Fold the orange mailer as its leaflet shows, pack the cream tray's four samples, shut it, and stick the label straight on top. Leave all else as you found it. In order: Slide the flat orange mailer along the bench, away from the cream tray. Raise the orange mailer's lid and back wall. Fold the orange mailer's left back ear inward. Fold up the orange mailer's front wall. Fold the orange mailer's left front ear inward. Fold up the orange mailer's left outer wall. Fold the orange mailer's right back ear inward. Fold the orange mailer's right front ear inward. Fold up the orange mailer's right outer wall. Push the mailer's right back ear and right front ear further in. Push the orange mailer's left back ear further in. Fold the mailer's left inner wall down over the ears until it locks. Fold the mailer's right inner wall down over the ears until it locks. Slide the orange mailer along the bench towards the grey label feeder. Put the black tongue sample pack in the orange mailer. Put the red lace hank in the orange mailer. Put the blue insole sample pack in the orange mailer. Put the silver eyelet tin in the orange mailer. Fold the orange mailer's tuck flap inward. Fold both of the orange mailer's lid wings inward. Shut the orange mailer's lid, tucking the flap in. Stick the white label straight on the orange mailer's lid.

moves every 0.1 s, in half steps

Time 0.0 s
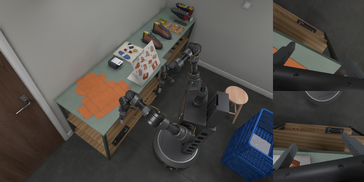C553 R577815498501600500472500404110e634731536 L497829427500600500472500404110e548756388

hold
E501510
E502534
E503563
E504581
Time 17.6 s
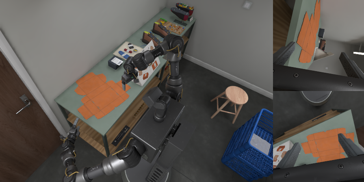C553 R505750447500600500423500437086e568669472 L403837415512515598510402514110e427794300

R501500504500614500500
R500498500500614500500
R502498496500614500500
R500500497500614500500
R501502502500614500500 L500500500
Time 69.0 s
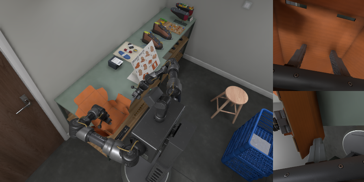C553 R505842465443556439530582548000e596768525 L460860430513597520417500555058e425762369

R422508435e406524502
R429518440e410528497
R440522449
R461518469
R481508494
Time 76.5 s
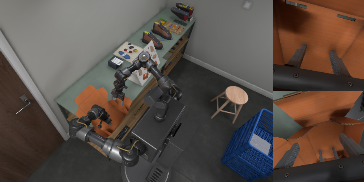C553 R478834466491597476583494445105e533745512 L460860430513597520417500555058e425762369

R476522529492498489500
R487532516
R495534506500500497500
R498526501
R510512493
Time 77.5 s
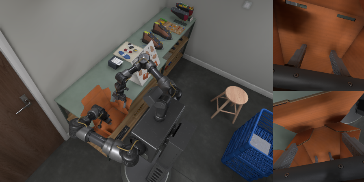C553 R484840462494597474584491447110e534749513 L460860430513597520417500555058e425762369

R515510487500494500500e501496502
R505506497e499498498
hold
hold
hold
R498506504501494502500
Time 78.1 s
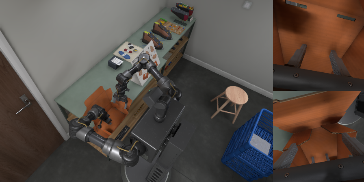C553 R486840461495597475585491449110e534749513 L460860430513597520417500555058e425763369

R496506505502490503500
R496508505503492505500
R495510503503496508494
R495510503502500506500
R492512503502502503489
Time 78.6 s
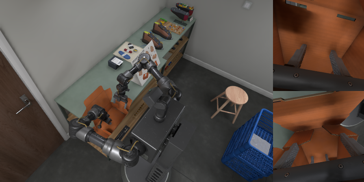C553 R485841462491597477588497453104e535749513 L460860430513597520417500555058e425763369

R490512502502504503500
R488510504502506503500
R490510502
hold
hold
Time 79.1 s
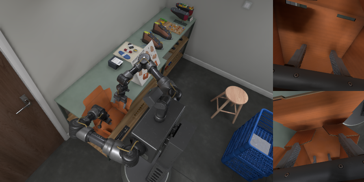C553 R484841462488597479587500450095e535749513 L460860430513597520417500555058e425763369

hold
L498494501500500500513
L496462498
L490426482e483442473
R500512500e496504498 L482406461502498499500e475424451
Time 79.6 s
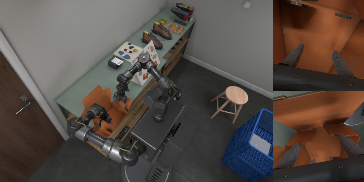C553 R483841462487597479587501450095e535749513 L460853429513597520417500555071e423757367

L475406440
L467416428
L456442416
L444470407
L440500405e480494392
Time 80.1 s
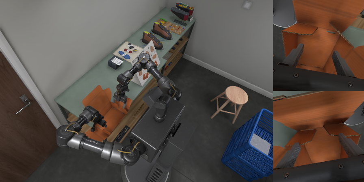C553 R484841462487597479587501450095e535749513 L451835410513597521416500554071e417744345

L443524413e485508403
L464556445
R500512500498500497489 L486578483
R499512498498502497500 L511564522
R498514497498502497478 L528532546
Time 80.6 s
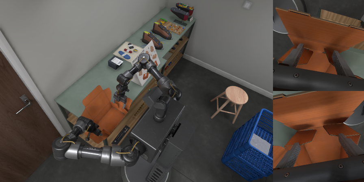C553 R483841462487597479586500450094e535749513 L444847399514597521416500554071e415752334

R498516494498504497500 L532508553
R497514492499504498482 L528502544
R497514492499504498500 L517500527
R496512491499504498496 L507500510
R497514492499504498500
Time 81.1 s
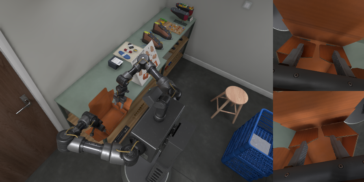C553 R483843460488597479585499447056e533750512 L450848408513597520416500554071e416754344

R498514494499504498500
R498516497
R499514498
hold
R500514500
hold
R500514500500500497491
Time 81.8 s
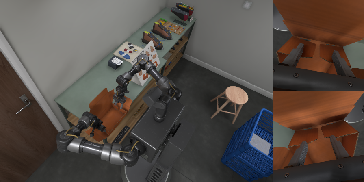C553 R482843459487597479584499446056e533751512 L450848408513597521416500554071e416754344

R498516501
R497516502 L495490496503504505460
L488468486508512511460e498470480
R500512503500502500500 L484452477513520518460e495456462
L480450472515524521500
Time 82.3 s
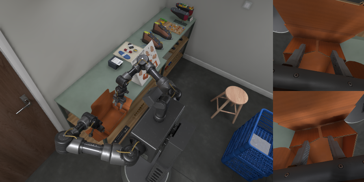C553 R482844459488597479584499446046e532751512 L448843405508597524420492560056e415749340

L478460469516526523466
L478474469516526523500
L479482473516526523500
L479486473517528525500
L480488475517528525500
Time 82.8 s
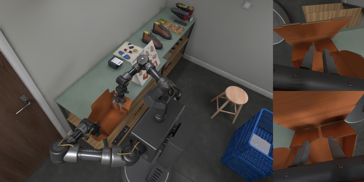C553 R482844459487597479584499446046e532751512 L443835398496592538440467573022e414746325

L482488474517526525500
L482488474517526525500
L482486474516526523500
L483486475516526523500
L483486475519528523500
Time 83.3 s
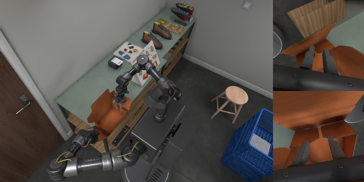C553 R482844459487597479584499446046e532751512 L439832391488584553466447578022e417752304

L483488475519528523500
L482486474517528525500
L483486473517526525500
L482486474517526525500
L482496474519528523500
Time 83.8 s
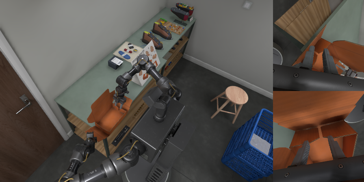C553 R482844459487597479584499446046e532751512 L435828384486572568497431573022e427759279

L480514475519528523500
L477536474517528525500
L474552474517526525500
L474562484516524523500
L477568502514522520500e495532513
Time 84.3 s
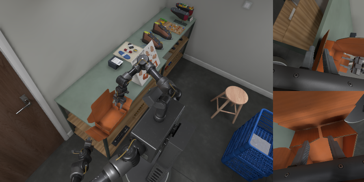C553 R482844459487597479584499446046e532751512 L430835378489560579524424561022e436766267

L482564530510514515500e474536543
L488558555
L493542556501502502500
L497520534
L498506511
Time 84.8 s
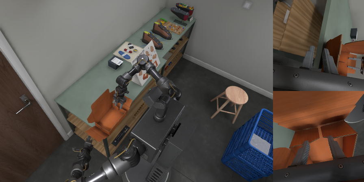C553 R482844459487597479584499446046e532751512 L427849387492554584536423553022e429774278

hold
hold
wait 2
L498500501
L498498501
hold
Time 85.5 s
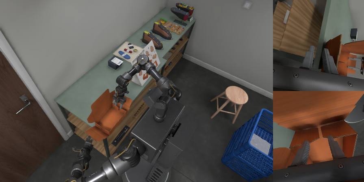C553 R482844459487597479584499446046e532751512 L427849387492554583535423554022e429774278

L497500502
hold
L498502501
R498512504499500498504 L500498503500500500540
L508478514500500500540
R496512505 L516456533500500500540
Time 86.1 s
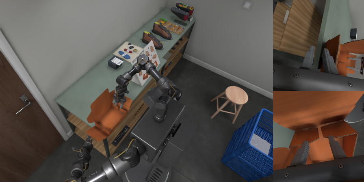C553 R482844459487597478584499446049e533751512 L427847388491554584536423553024e429773278

L522448553500500500540
L524450569500500500532
L527462584
L529472590e464504581
L531482583
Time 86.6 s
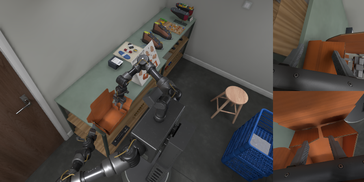C553 R482844459488597478584499446049e533751512 L434836404491554584536423553070e423773290

L531486571
L528496554496500501500
L523504540492500503500
L519512533486500508500
L516518530481500511500
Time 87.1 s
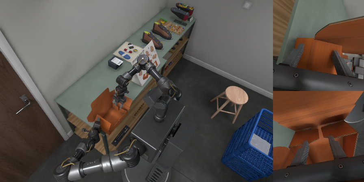C553 R482844460487597479584499446049e533751512 L441835417489558581537427557070e418774306

L514520527476500514500
L512524521471500518500e481460601
L509528516468502520500e484450614
L505530511466502521494e495442628
L503528508464500523500
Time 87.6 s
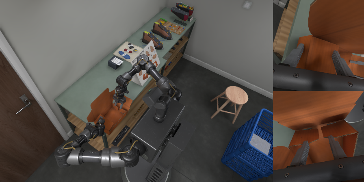C553 R482844459487597478584499446049e532751512 L444840421480573566547448572070e415765331

L500528507464500523492
L500530507464500523495
L499534506468500520492
L497534502468502517493
L497538502470502516492
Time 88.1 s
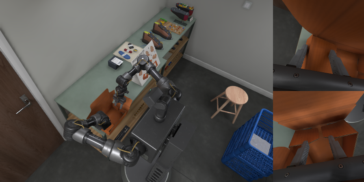C553 R482844459487597478584499446049e532752512 L444845421464583543554480582053e422753365

L496536501472500515493
L496534501474500516492
L491534494473500514500
L490534490473502514492e545502564
L488530486475500513500e549490563
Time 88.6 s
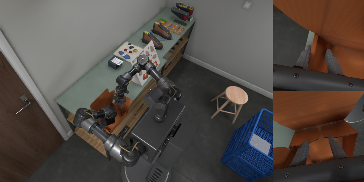C553 R482844459487597478584499446049e533752512 L442850418451584523555509583034e434752384

L489522488479500512492e549488559
L489514488486498508500e529496534
L490514490491498504492e513504515
L489514488e503506505
Re495506496 L487514485492498503492e503510505
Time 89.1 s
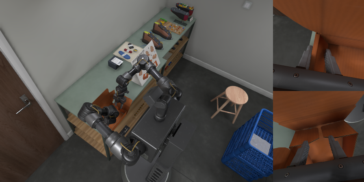C553 R482844460487597478584499446049e532751512 L441851418447583518555517582030e439749390

Le503510505
L487514485493498500500
L487514485499496496500
L489514488510496490492
L491514491517498486500
